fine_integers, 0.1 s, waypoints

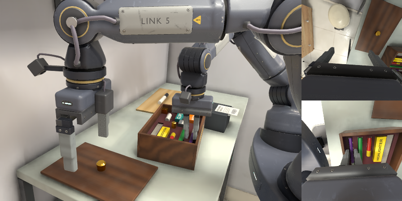R 389 89 84, -7 0 -100, 100 -4 -7, 14. L 562 379 176, 0 0 -100, 0 -100 0, 110. Base. Camera 361 717 416, 23 -91 -35, -96 -26 5
38886,8939,8359,-22303,-21381,721,1421,56225,37884,17645,31402,-11,-22,11000,0,0,0

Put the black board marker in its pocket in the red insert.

39678,7654,11280,-22300,-21396,740,1421,56247,37819,17713,31412,-11,-3,11000,31,-13,0
